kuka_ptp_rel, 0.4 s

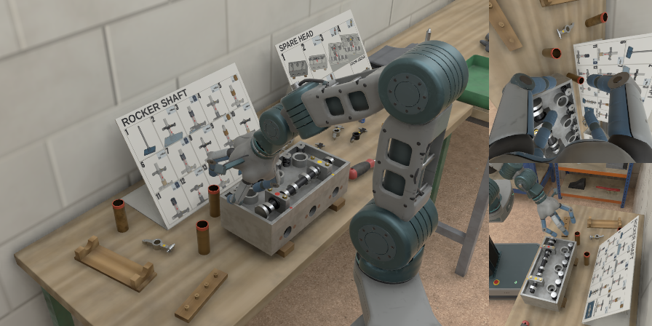R joints 62 -49 -8 139 6 15 53, 504 -271 197, 52 -23 -82, 23 -89 40, 81, tips 0 -47 158, 52 0 158, 0 53 158, -50 0 158. Torso joints 593. Base. Camera 34 570 908, 39 -72 -57, -89 -46 -1

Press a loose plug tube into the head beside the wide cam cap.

PTP_REL {A1 4.07, A2 -30.11, A3 15.26, A4 6.69, A5 19.65, A6 -25.27, A7 24.90}
GRIP(62.8)
SET_thumb({thumb_x 0.0, thumb_y 3.3, thumb_z -0.5})
SET_index({index_x -6.4, index_y 0.0, index_z -0.4})
SET_middle({middle_x 0.0, middle_y -6.6, middle_z -0.4})
SET_ring({ring_x 6.0, ring_y 0.0, ring_z -0.4})
